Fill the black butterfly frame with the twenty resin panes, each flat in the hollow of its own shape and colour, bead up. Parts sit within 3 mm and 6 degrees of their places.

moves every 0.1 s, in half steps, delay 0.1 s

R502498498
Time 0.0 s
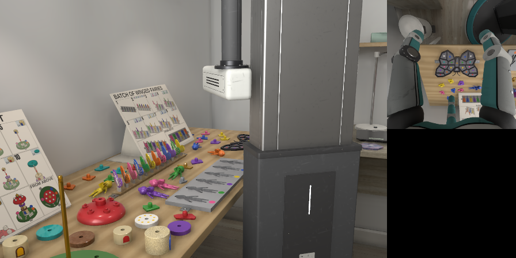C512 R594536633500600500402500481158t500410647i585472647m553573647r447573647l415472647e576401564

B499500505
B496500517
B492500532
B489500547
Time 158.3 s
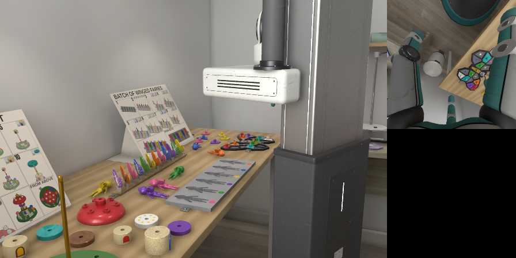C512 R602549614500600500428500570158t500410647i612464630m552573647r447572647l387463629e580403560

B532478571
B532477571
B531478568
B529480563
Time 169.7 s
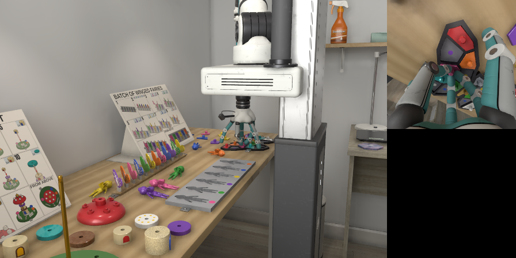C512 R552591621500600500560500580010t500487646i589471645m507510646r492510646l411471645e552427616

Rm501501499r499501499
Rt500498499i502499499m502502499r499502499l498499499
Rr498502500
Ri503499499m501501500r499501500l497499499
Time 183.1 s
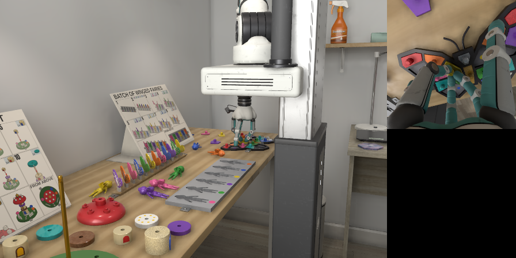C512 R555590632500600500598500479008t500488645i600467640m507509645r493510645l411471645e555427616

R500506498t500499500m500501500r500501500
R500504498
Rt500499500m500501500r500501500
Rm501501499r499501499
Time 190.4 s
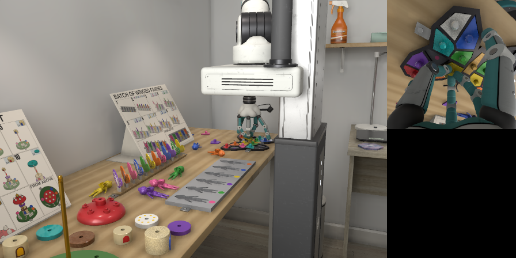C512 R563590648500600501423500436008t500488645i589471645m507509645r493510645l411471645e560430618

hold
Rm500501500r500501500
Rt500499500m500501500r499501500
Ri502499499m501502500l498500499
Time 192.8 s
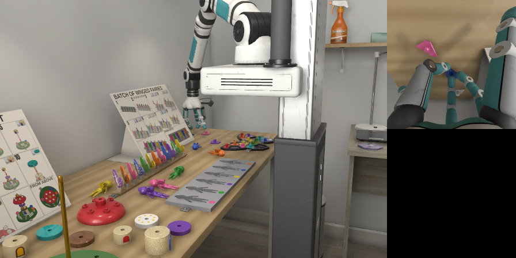C512 R498585684500600500401500488021t500482647i612464630m511515646r489515646l392465633e522445622

R478512511502506502500i502499498
R493506504
R500500498500500500500
Ri501500499
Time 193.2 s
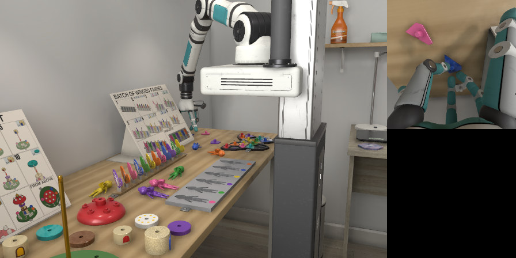C512 R492588688500600500400500494021t500482647i612464630m511515646r489515646l392465633e519451623

hold
R500500498
R500512498
R500524498t500502500m499499500r501499500l496498496
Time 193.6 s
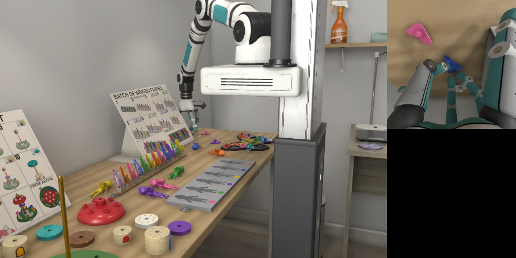C512 R492589688500600500400500493021t500482647i612464630m511515646r489515646l392465633e519451623

R502522498t500505500m497496500r503496500
R502512498
R502504498t500505500m497496500r503496500l496499496
Rt500501500m499499500r500499500
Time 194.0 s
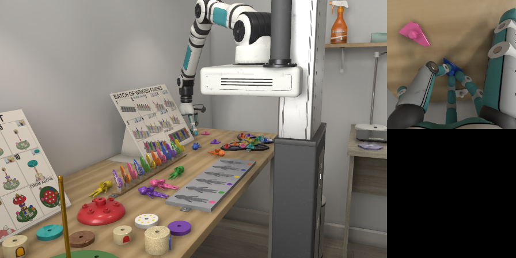C512 R492593688500600500400500493013t500486647i611464631m509512647r492512647l391464632e518455624

Rt500506496i500499500m497496497r503496497l498499498
Rt500512492i497501502m494491493r507491493l501500501
R502496498t500516490i494502505m492488491r509488491l504501503
R508474492500502500500t500514491i494502505m492489492r508489492l506502504
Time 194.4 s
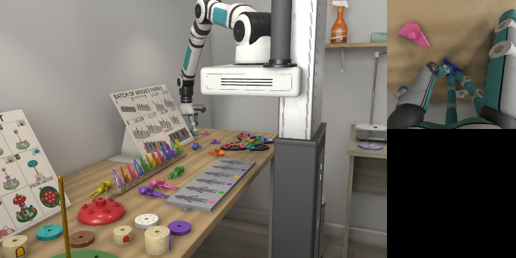C512 R492593687500600500400500493008t500488645i609464632m508510645r493510645l392465633e518455624

R521450483500506500500i494502505l506502505
R541444466502512500500i494502505l506502504
R562452449500516500500i494502504l506502504
R580466435500520500500i495502504l503501502
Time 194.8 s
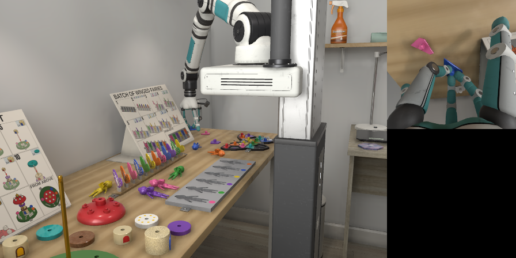C512 R498584682500600501400500500008t500489645i603467638m507510645r493510645l399467639e521445621

R590480426500524500500
R593492423498524500500i497501502
R593496423498524500500i500499500
R593498423500524500500
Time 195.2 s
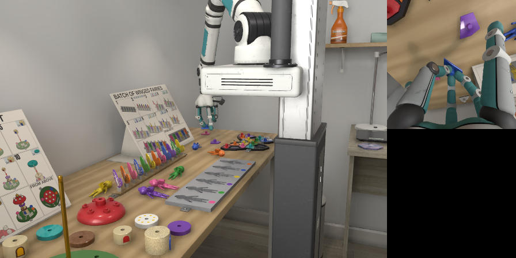C512 R520580664499600500402499520008t500489645i598468642m507510645r493510645l403468642e533429615

R593498423500524498500i501500499l497499498
R593500423500526498500
R591500424500526500500
R591498424498524500500i498501501
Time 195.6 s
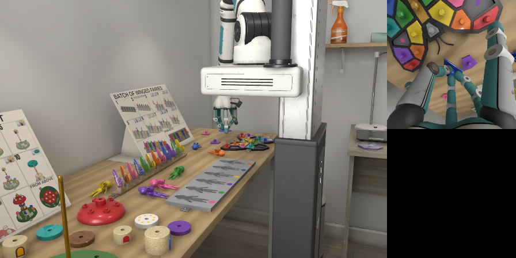C512 R538580649499600501407499537008t500489645i598468641m507510645r493510645l403468642e542423613

R593498423498524498500i496501502
R593504423500524498500
R590512426500524498500i496501502
R578520435500520498500i496501502
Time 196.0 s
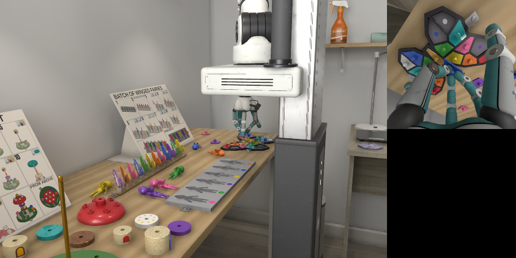C512 R559581632500600501415499553008t500489645i595469643m507510645r493510645l402468641e555419610

R562528447500516500500
R541530464500512500500
R524528480500506500500t500513492i497501501
R510520491500502500500
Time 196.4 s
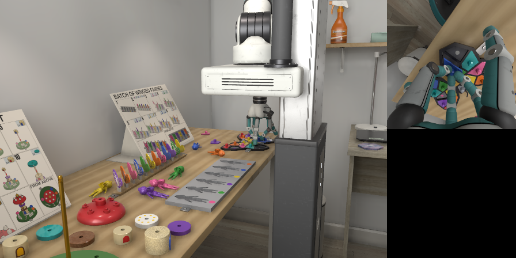C512 R571587622500600500422500562008t500489645i592470644m507510645r493510645l402468641e567423611

R503514497
R500506500
hold
hold
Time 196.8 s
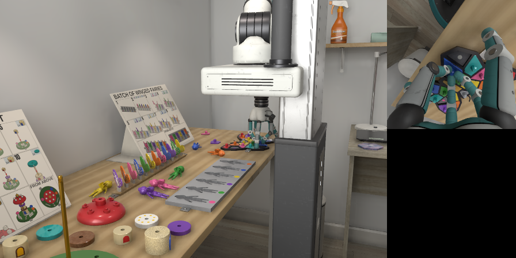C512 R572590622500600500422500563008t500489645i589471645m507510645r493510645l402468641e570426613

hold
R498502498500498500500
R498504498t500510494m494492494r507492494
R500506500t500503498m498497498r502497498l499500500
R500506500t500499500m500501500r499500500
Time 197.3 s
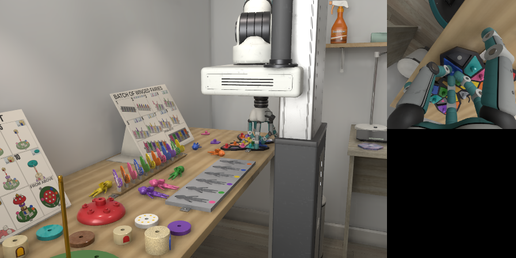C512 R571591622500600500422500562008t500488645i589471645m507510645r493510645l402468641e569426613

R500504500r499501500
Rm500501500
Rt500500499m501501500r500501500l501500501
Rt500499500r499501500
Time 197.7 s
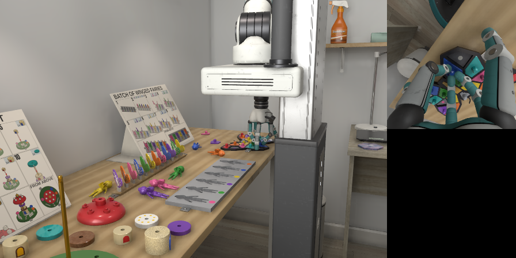C512 R572592622500600500422500562012t500487646i589471645m508512646r492511646l402468641e570427614

Rm501501499l501500501
Rt500499500
Rt500498500i507498497m501501500r499501500l496499497
R498500498i513496492m501501501r499502500l491497493
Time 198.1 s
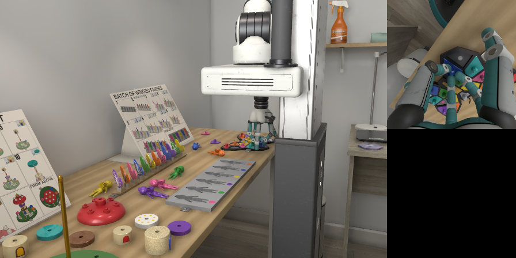C512 R572592622500600500422500562014t500486645i589471645m509513645r491512646l403468642e570427614

Rt500497501i513496492r499502501l492498494
Ri513496491m501501501r499502501l488496490
Ri510497493
Ri508497494l492497493
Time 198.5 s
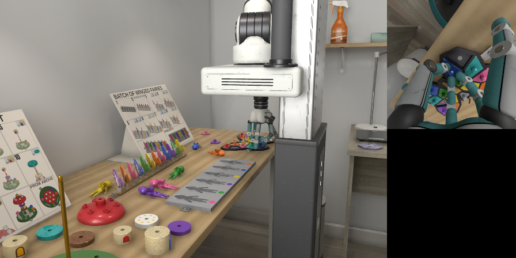C512 R571592622500600500422500562018t500483646i604466636m510514646r490514646l396466637e570428614

R500486498t500499500i506498495m501501500r499501500l495499496
R500464498l497499497
R493454516500502500500l496499497
R480462546500506500500i502499499l496499497
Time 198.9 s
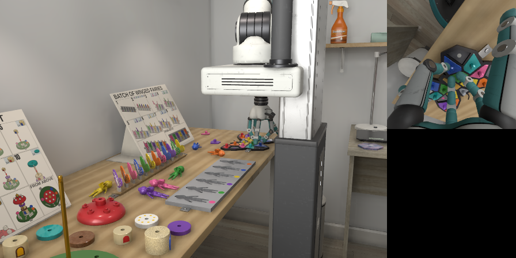C512 R571587622500600500422500562020t500482646i611464630m511515646r489515646l393465634e569424612

R466476575500510500500l493498493
R453490601500516500500l496499496
R443496611500518500500l497499497
R437498611500518502500
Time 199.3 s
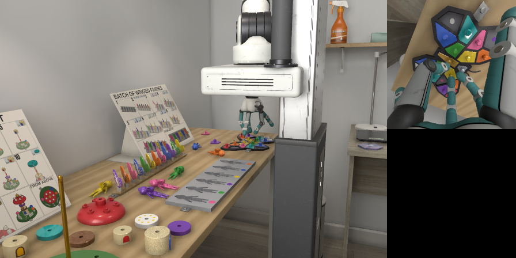C512 R563583641500600500428500570021t500482646i612463630m511515646r489515646l388464630e561422611

R434498607500518502500
R431500604500518502500
R427498601500518500500
R423498595502516500500
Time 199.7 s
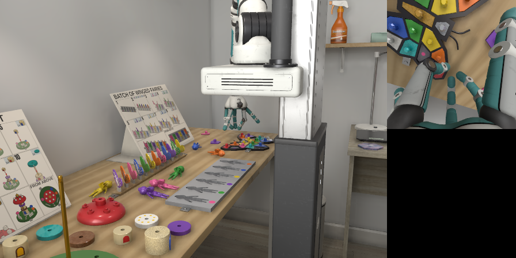C512 R548583665500600500439500579021t500482646i612463630m511515646r489515646l387464629e551428617

R420498592502516502500
R416498591502518502500
R413498587500518502500
R408498582500518502500
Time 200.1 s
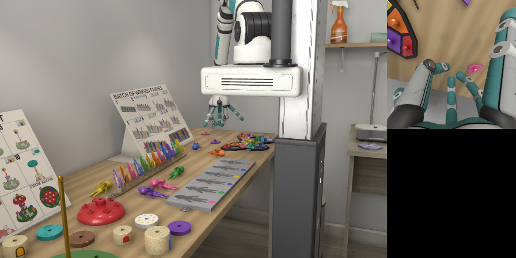C512 R530582686500600500450500587021t500482646i612463630m511515646r489515646l387464629e541438623

R405496579502518502500
R400496576502518500500
R406498566503516497500
R420498553509512494500
